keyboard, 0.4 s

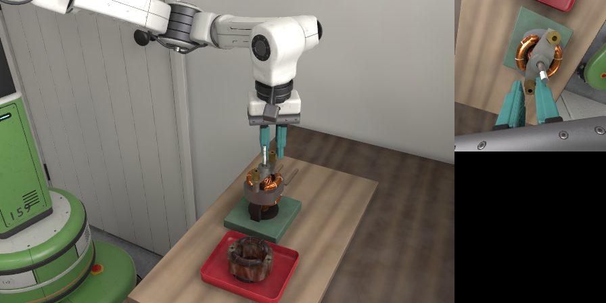R 76 511 790, 0 100 0, -100 0 -5, 19. Camera 677, -1 54 84, 100 3 0

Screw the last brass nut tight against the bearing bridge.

> q1 x19
